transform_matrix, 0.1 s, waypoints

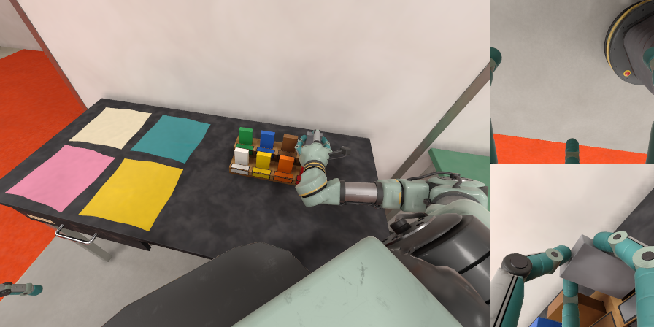R 460 -505 967, 74 -67 -7, -9 0 -100, 36, tips 0 -10 147, 31 15 149, -31 15 149. L 378 379 952, 0 0 -100, 0 -100 0, 142, tips 0 82 147, 71 -41 147, -71 -41 147. Base. Head -28 49. Camera 93 -37 1449, 58 -31 -75, -48 -88 0
right matrix: -0.665 -0.092 0.741 0.460 -0.744 -0.004 -0.668 -0.505 0.064 -0.996 -0.066 0.967; gripper: 0.036; thumb: 0.000 -0.010 0.147; index: 0.031 0.015 0.149; middle: -0.031 0.015 0.149
left matrix: 1.000 0.001 0.002 0.378 0.001 -1.000 -0.004 0.379 0.002 0.004 -1.000 0.952; gripper: 0.142; thumb: 0.000 0.082 0.147; index: 0.071 -0.041 0.147; middle: -0.071 -0.041 0.147
base: 0.000 0.000 0.000
head: -0.497 0.849

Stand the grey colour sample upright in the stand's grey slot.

right matrix: -0.666 -0.097 0.740 0.460 -0.744 0.007 -0.668 -0.505 0.060 -0.995 -0.077 0.961; gripper: 0.021; index: 0.020 0.013 0.147; middle: -0.020 0.012 0.146
left matrix: 1.000 0.001 -0.001 0.378 0.001 -1.000 0.000 0.379 -0.001 0.000 -1.000 0.952
head: -0.480 0.844
